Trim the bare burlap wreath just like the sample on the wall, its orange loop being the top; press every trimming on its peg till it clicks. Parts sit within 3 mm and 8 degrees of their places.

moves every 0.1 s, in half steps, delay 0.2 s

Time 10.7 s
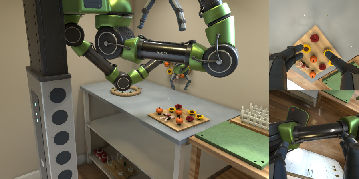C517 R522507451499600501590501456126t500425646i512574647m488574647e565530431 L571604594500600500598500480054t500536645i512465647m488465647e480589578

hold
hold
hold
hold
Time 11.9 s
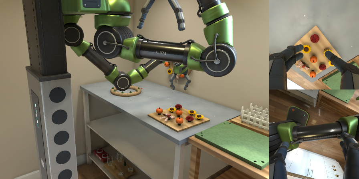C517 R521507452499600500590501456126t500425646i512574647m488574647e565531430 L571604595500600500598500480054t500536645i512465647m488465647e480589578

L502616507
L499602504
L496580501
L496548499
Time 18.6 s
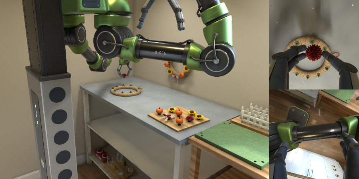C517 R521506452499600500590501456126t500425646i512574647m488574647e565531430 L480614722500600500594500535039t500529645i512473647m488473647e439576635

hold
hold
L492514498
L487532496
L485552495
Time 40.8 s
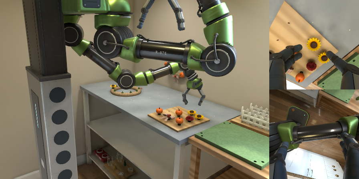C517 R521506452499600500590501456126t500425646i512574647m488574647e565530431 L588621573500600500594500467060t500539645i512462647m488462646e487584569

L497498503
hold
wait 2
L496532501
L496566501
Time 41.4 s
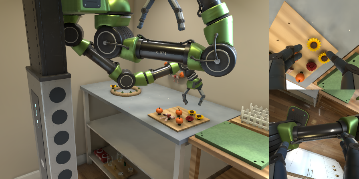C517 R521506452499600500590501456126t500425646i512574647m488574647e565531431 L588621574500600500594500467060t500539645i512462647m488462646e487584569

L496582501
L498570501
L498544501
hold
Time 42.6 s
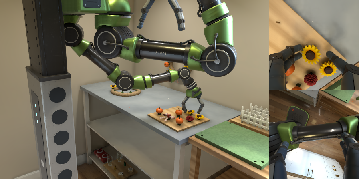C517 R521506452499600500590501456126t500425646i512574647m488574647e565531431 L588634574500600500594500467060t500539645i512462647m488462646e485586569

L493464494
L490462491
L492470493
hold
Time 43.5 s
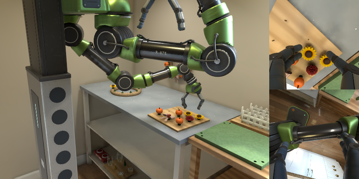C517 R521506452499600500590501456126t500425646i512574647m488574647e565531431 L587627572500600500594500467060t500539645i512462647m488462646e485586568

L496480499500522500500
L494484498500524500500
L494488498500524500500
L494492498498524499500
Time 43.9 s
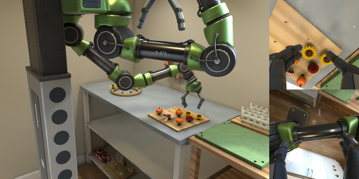C517 R521506452499600500590501456126t500425646i512574647m488574647e565531431 L587625572500600500592500460060t500539645i512462647m488462646e486586569

L494492498498524499500
L494492498500522500500
L494492498500522500500
L493494496500522500500
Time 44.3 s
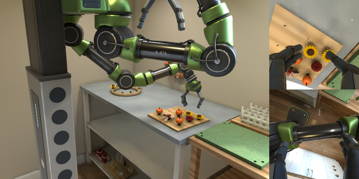C517 R521506452499600500590501456126t500425646i512574647m488574647e565531431 L586623572500600500586500448060t500539645i512462647m488462646e487585570

L492496498500522500500
L493496496500522500500
L492496498500524500500
L493496496500524500500
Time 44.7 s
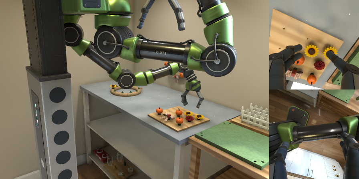C517 R521506452499600500590501456126t500425646i512574647m488574647e565531431 L586623571500600500579500438060t500539645i512462647m488462646e487584570

L491496495500526500500
L491496495500526500500
L491496495500528500500
L491496495498532499500
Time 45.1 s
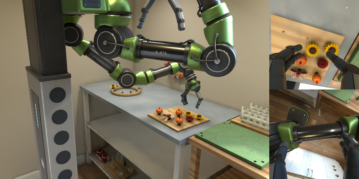C517 R521506452499600500590501456126t500425646i512574647m488574647e565531431 L585622570500600500570500428060t500539645i512462647m488462646e488583571

L490498493498538499500
L488498492499542502500
L486498492499544502500
L486498492500542500500
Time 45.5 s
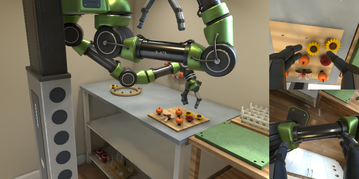C517 R521506452499600500590501456126t500425646i512574647m488574647e565531431 L584622570500600500558500419060t500539645i512462647m488462646e489581572

L486498492500536500500
L488498492500526500500
L491498495500516500500
hold
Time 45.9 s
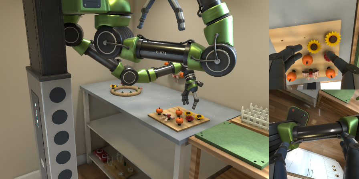C517 R521507452499600500590501456126t500425646i512574647m488574647e565531431 L582622568500600500535500406060t500539645i512462647m488462646e491579572

hold
hold
L496530501
L496558501
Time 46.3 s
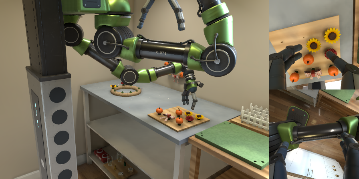C517 R521506452499600500590501456126t500425646i512574647m488574647e565531431 L581622568500600500528500404060t500539645i512462647m488462646e491579572

L496572501
L496562501
L498538501
hold
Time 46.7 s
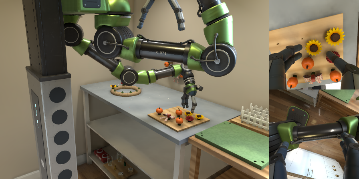C517 R521506452499600500590501456126t500425646i512574647m488574647e565531431 L581628568500600500528500404060t500539645i512462647m488462646e491580572

L498504501
hold
hold
Lt500495500i500505500m500505500
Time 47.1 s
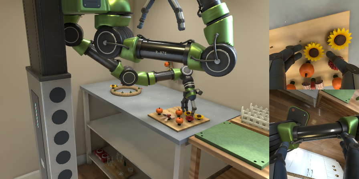C517 R521506452499600500590501456126t500425646i512574647m488574647e565531431 L581634568500600500528500404060t500539645i512462647m488462646e490580572

L498500501
Lt500495500i500505500
L498494501t500495500i500505500m500505500
L496466501t500495500i500505500m500505500
L494436505t500498500i500501500
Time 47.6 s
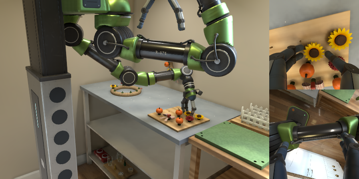C517 R521506452499600500590501456126t500425646i512574647m488574647e565531431 L581635568500600500528500404051t500535645i512467647m488466646e490580572

L489416515500498500500i500501500m500500501
L481410528500494500500m500499500
L469420547500490500500
L459434567500486500500
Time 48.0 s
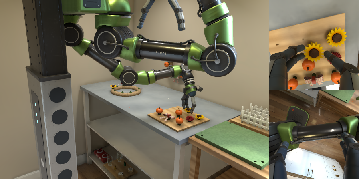C517 R521506452499600500590501456126t500425646i512574647m488574647e565531431 L581627569500600500529500404047t500533646i512468647m488468647e490580572

L446454590499482502500m500501500
L436470608499480502500
L429482618499476502500
L427492624500474500500
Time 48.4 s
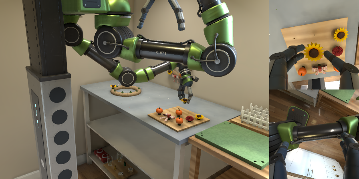C517 R521506452499600500590501456126t500425646i512574647m488574647e565531431 L575616578500600500535500406048t500533646i512468647m488468647e487583576

L424496626500474500500t500498500
L424498626500474500500i500502500
L424498626499472502500
L426500626500472500500
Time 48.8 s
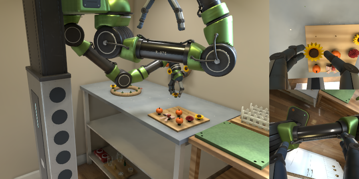C517 R521506452499600500590501456126t500425646i512574647m488574647e565531430 L565614598500600500548500412047t500533646i512468647m488468647e480588585

L426500626500472500500
L424500626502472501500
L424498626502470501500
L424498626502470501500
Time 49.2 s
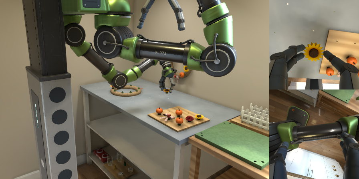C517 R521506452499600500590501456126t500425646i512574647m488574647e565531430 L553614618500600499561499420047t500532646i512469647m488468647e473591593

L424498626500470500500
L424498627500472500500
L426498628500472500500
L426498628500472500500
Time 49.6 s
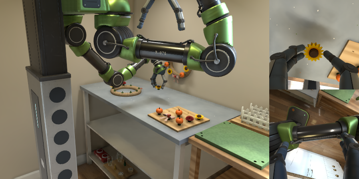C517 R521506452499600500590501456126t500425646i512574647m488574647e565531430 L542614639500600500573500432046t500532646i512469647m488468647e466591601

L426498626502472501500
L424500626502472501500
L424498626502474501500
L424500626500474500500
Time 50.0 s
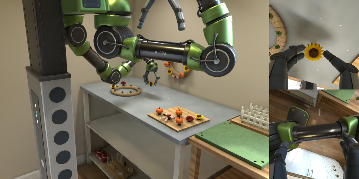C517 R521506452499600500590501456126t500425646i512574647m488574647e565531430 L530614659500600499583499444046t500532646i512469647m488468647e461589610

L425500624500476500500
L429500618500476500500m500502500
L438500602502480501500
L450502581502484501500
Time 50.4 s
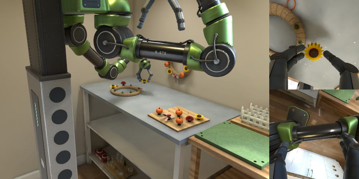C517 R521506452499600500590501456126t500425646i512574647m488574647e565531430 L519614680500600499590499457046t500532646i512469647m488468647e456584620

L468502551502490501500m500501500
hold
hold
hold
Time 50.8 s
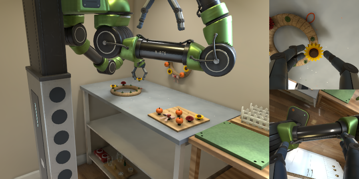C517 R521506452499600500590501456126t500425646i512574647m488574647e565531430 L510614695500600499594500466046t500532646i512469647m488469647e453578627

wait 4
L499500498
Lt500498500i500502500
hold
Li500502499
hold
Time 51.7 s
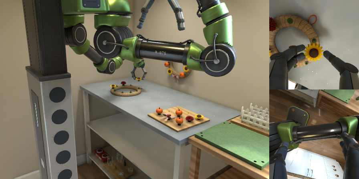C517 R521506452499600500590501456126t500425646i512574647m488574647e565531430 L510615696500600500594500467045t500531646i512469647m488469647e453578628

hold
L501514504
L502530509
L502550509
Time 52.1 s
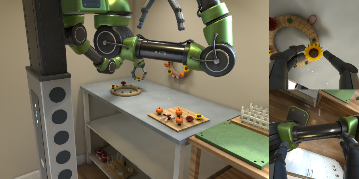C517 R521506452499600500590501456126t500425646i512574647m488574647e565531430 L510615696500600500594500467045t500531646i512470646m488469647e453578628

L500560506
L498560501
L498554499
L498540499i500501500
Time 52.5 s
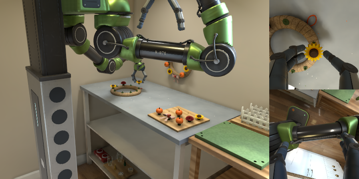C517 R521506452499600500590501456126t500425646i512574647m488574647e565531430 L510622697500600499594500467045t500531646i512470646m488469647e453577628

L498530499t500499499
L498518499
hold
hold
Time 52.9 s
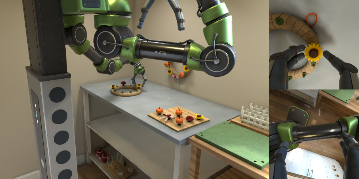C517 R521506452499600500590501456126t500425646i512574647m488574647e565531430 L510629697500600500594500467044t500531646i512470646m488469647e453578627

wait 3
Li500501500
Lt500502500i500498500m500498500
Lt500503500i500497500m500497500
Lt500505500i500495500m500495500
hold
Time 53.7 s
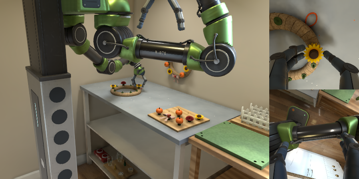C517 R521506452499600500590501456126t500425646i512574647m488574647e565531430 L510630697500600500594500467045t500531645i512470646m488469647e453578627

hold
hold
L496492499
L494480500
L482470503
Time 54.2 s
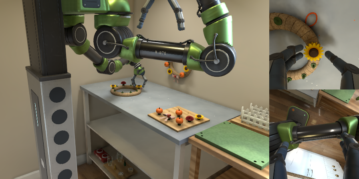C517 R521506452499600500590501456126t500425646i512574647m488574647e565531430 L510630697500600500594500467054t500536645i512465646m488465647e453578627

L465468510
L454476513
L452490515
L461502511
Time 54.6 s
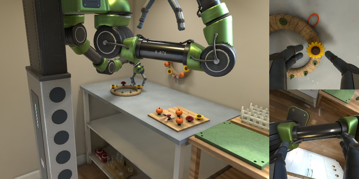C517 R521506452499600500590501456126t500425646i512574647m488574647e565531430 L508627698500600500594500467054t500536645i512465646m488464647e452579628

L475512507
L489522503
L494534500
L496538499
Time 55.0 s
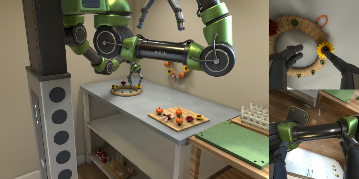C517 R521506452499600500590501456126t500425646i512574647m488574647e565531430 L502626700500600500594500467054t500536645i512465646m488464647e449579628

Lt500501501
hold
Lt500502502
hold
